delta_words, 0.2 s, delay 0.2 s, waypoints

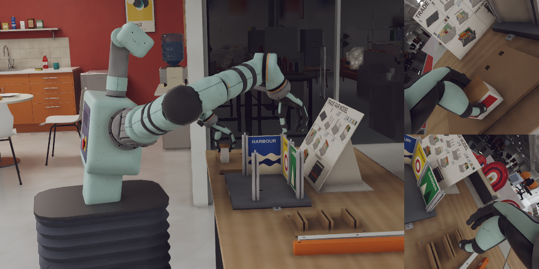R 240 280 1414, 0 100 0, 88 0 48, 31, tips 10 18 104, 18 61 105, 3 62 106. L 76 484 2061, 0 100 0, -100 0 -3, 29, tips 15 -18 105, 18 -60 105, 4 -60 105. Base. Camera 1413, -1 20 98, 100 3 0

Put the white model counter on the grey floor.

R away 1 open 1t500500500i499501500m500500500 L up 20 tipaway 0 close 15t498495498i498501500m498502500 B500500500
